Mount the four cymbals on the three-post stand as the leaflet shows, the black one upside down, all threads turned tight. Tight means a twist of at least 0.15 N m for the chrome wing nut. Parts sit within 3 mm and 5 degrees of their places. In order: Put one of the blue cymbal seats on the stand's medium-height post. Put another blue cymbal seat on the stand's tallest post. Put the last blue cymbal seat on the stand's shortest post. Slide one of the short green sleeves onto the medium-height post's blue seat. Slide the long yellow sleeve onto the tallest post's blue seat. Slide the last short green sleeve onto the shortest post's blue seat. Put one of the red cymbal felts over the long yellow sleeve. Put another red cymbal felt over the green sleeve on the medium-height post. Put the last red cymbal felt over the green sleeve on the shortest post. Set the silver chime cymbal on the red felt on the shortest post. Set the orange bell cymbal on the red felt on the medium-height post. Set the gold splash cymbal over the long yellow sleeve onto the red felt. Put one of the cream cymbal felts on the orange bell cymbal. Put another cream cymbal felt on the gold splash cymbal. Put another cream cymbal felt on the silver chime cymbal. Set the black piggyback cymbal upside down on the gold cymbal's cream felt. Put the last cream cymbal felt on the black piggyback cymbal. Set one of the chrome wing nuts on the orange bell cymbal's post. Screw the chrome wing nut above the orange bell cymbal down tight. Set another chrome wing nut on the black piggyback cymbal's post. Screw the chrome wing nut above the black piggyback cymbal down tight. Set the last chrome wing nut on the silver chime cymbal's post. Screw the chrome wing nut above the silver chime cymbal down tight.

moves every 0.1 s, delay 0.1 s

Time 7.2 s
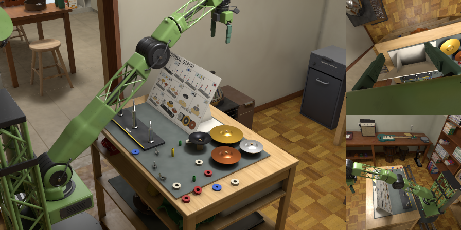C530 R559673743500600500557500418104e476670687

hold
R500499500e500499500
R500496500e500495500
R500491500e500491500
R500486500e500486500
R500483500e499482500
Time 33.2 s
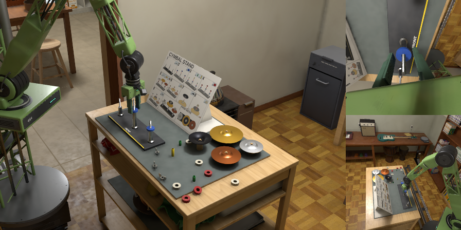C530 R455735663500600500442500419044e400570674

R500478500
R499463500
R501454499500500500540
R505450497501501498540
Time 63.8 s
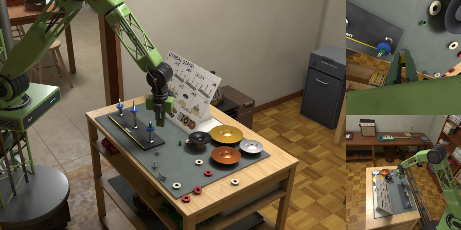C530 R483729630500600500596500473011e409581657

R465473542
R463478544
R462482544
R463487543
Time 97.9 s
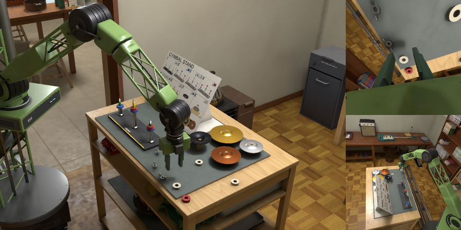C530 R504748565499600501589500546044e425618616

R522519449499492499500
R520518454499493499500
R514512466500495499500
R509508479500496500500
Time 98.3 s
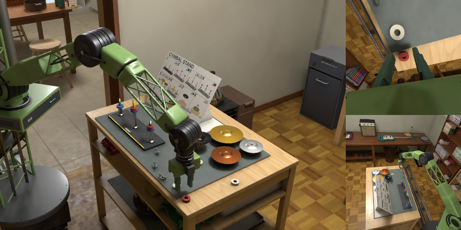C530 R512756546500600501583500555044e429636604

R505503490
R502502497
R500500499
hold
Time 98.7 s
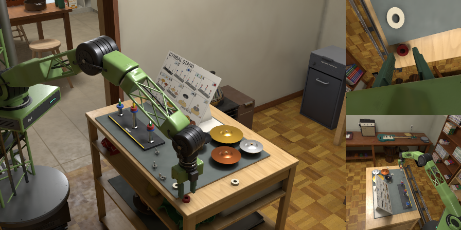C530 R513756543500600500582500557044e430640603

hold
hold
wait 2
R500507500
R499514500
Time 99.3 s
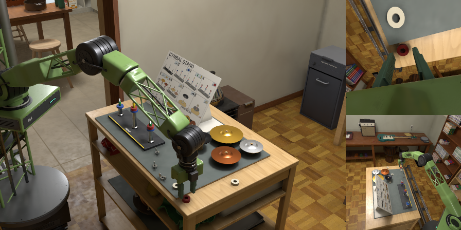C530 R513757543500600500582500557044e430640603

R499516500
R499512500
R500508500
R500504500
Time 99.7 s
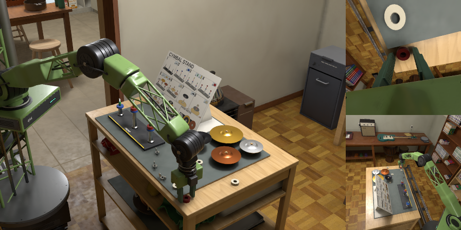C530 R513763543500600500582500557044e431643602

R500501500
R500500500500500500479
hold
R500500500
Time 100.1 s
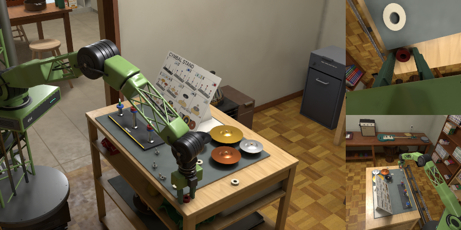C530 R513763543500600500582500557040e431643602

hold
hold
hold
hold
R500500500500500500490
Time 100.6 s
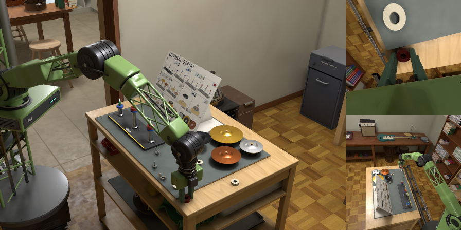C530 R513763543500600500582500557030e431643602

hold
hold
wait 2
R500490500
R498480503
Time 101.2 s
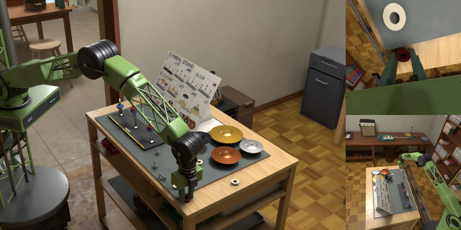C530 R513763543500600500582500557030e431642602

R490474518500503500500
R483474534500506500500
R477474546500508500500
R474479551500508500500
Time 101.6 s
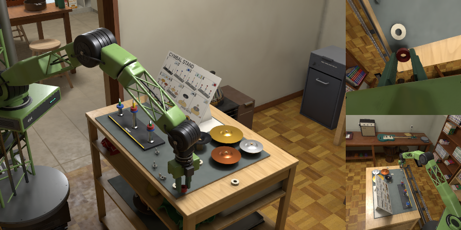C530 R507752553500600500586500552030e426624611

R473481553500508500500
R473480553501509501500
R473481553501509501500
R473481553500509501500
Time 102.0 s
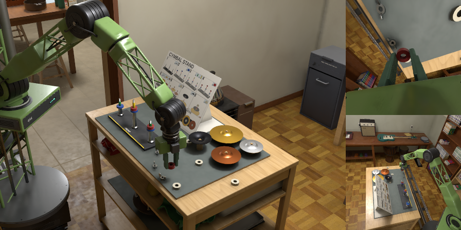C530 R495743577501600500592500540030e418604625

R472480553500509501500
R473481553501509500500
R473481552501508500500
R473480552501508501500
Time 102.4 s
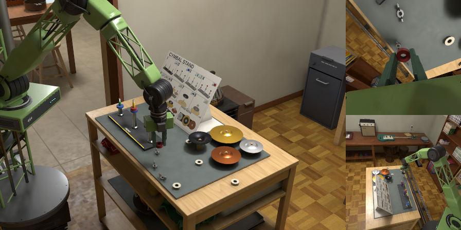C530 R483735600501600500596499527030e409587640

R473481553501509501500
R473482553501509501500
R473481553500509500500
R474482553500509500500
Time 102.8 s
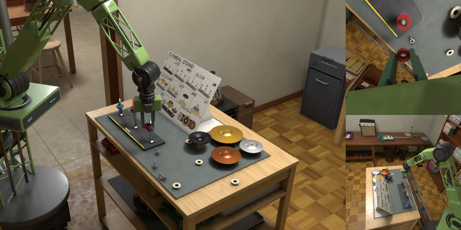C530 R471726623500600500599500514030e399574655

R473482553501509501500
R473483553501509501500
R473483553501508500500
R473484554501508500500
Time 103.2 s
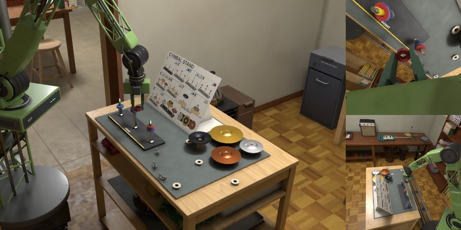C530 R458719646501600500600499500030e388564670

R473492554500509501500
R473501554500509501500
R475515552501509501500
R475524549501508500500
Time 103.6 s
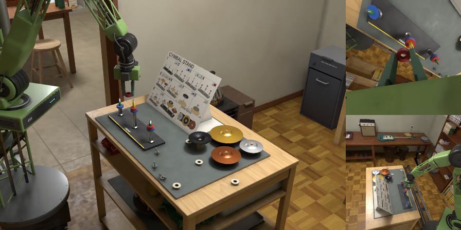C530 R448716667500600499599500488030e381559680

R477529546501507500500
R479526541501507500500
R485520530500505500500
R491513519500503500500
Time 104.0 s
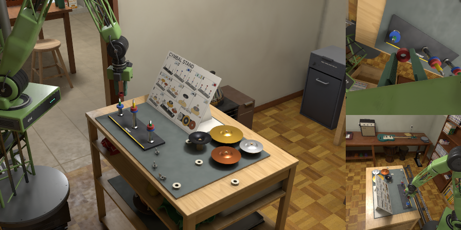C530 R436728689500600500597499475030e386561692

R495506510
hold
hold
R500500500
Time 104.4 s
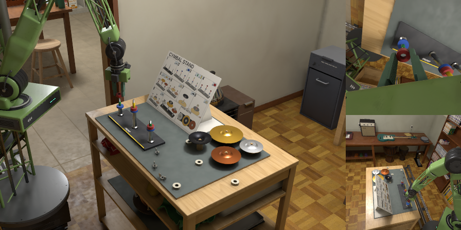C530 R434731693501600500596499474030e387562694

hold
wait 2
R500507500
R500514500
R500516500
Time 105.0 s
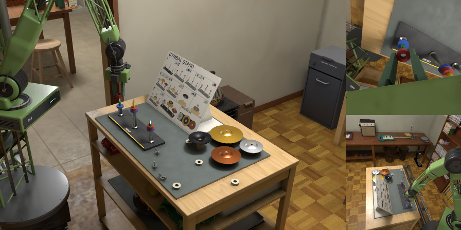C530 R434733693500600500596500474030e391563694

R500514500
R500511500
R500509500
hold
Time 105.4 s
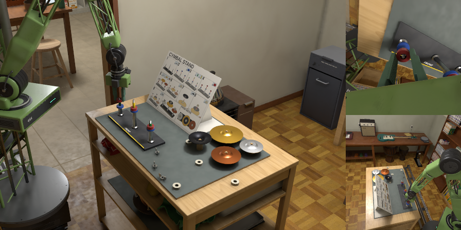C530 R434739693500600500596500474030e396567693

hold
hold
hold
R500504500
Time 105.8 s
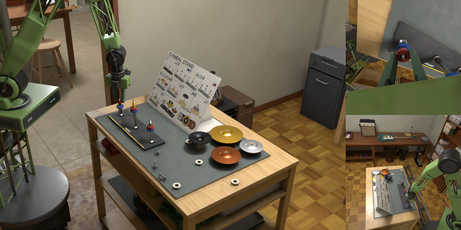C530 R434739693500600500596500474030e396567693

R500508500
R501511500
R500510500
R500507500
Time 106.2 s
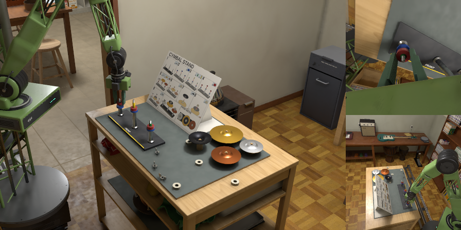C530 R434742693500600500596500474030e399569693

R500503500500500500510
hold
hold
hold
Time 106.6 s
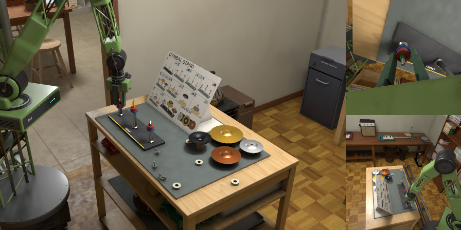C530 R434744693500600500596500474040e401570693

hold
hold
R499489500
R501476499500500500540
R508463496500500500540
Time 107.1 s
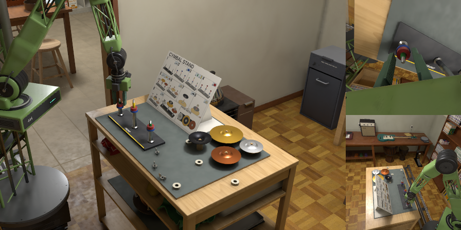C530 R434739693500600500596499474040e396567693

R520460491500499500540
R536472482500496500540
R551490475500495501540
R558506472500495501528
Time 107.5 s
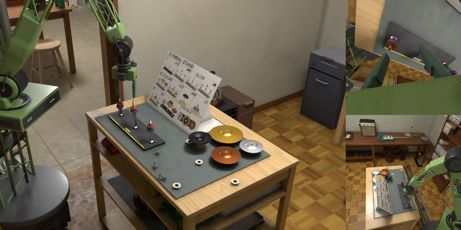C530 R449727686500600500598500478090e391564689

R556512472500495500500
R554515474500495499500
R550515476500496499500
R538511481500497499500
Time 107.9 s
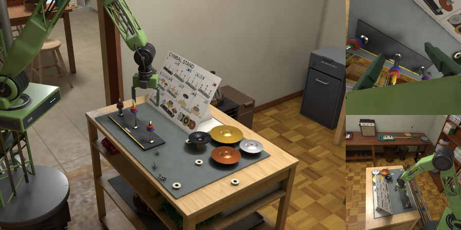C530 R473732674499600500599501485104e407575682

R525508487500498499500
R512503494
R504501499499499499500
hold
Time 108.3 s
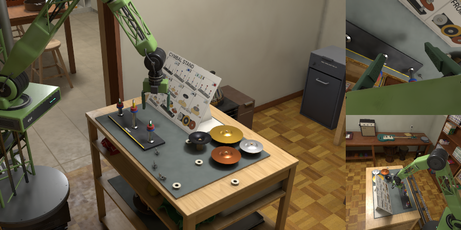C530 R480734671500600500599500488104e411578680

R500501500500500500500
R500501500
B501499500
B508494503
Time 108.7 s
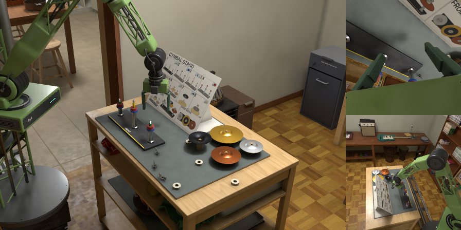C530 R480734671500600500599500488104e411578680

B519485508
B527477511
R500500499 B528477511
B520484508
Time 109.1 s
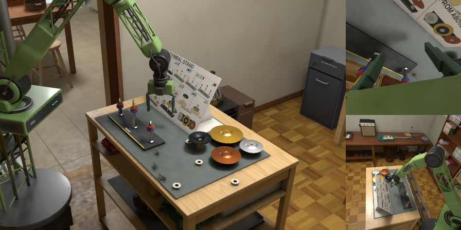C530 R487735666500600500600500490104e417578675

hold
hold
hold
hold
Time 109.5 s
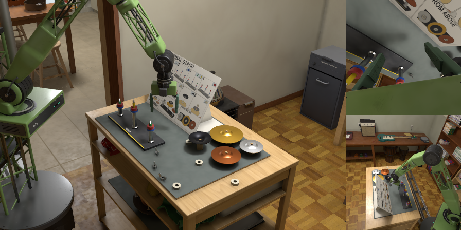C530 R490734665500600500600500491104e421578671

hold
hold
R509496496500499500500
R521491491500498500500
R535485484500497500500
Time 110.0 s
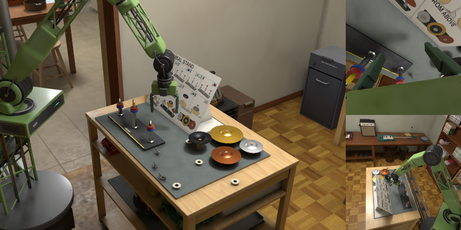C530 R492733663500600500600500492104e422579671

R546480479500496500500
R553478476500495500500
R555479476500495500500
R557487476500495499500
